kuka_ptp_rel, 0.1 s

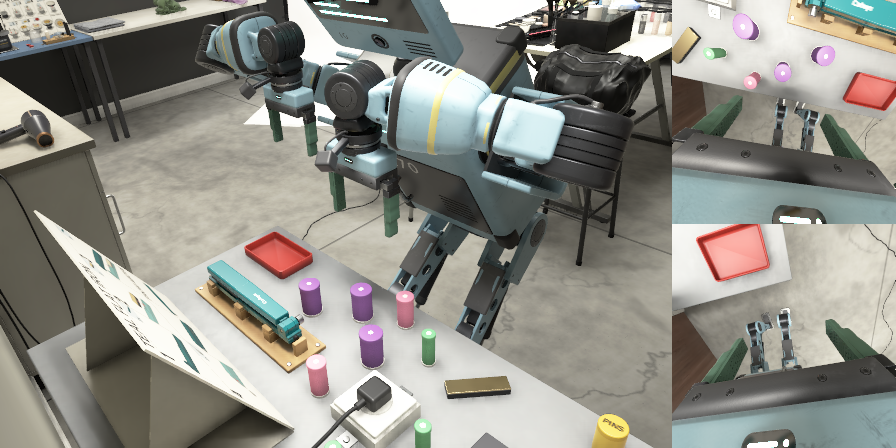R joints 151 44 -81 130 -55 98 -90, 330 -160 197, 0 0 -100, 0 -100 0, 110. L joints 151 41 -92 111 -63 98 -109, 439 168 194, 0 0 -100, 0 -100 0, 110. Torso joints 335. Base. Camera 943 733 644, -53 -67 -52, -75 66 -8

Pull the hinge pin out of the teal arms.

R: PTP_REL {A1 0.03, A2 -0.03, A3 0.02, A4 0.03, A5 0.03, A6 -0.01, A7 0.06}
L: PTP_REL {A1 0.02, A2 0.04, A3 0.01, A4 0.06, A5 0.01, A6 0.00, A7 0.02}
SET_base({forward 2.5, left 0.9, turn_left -0.01})
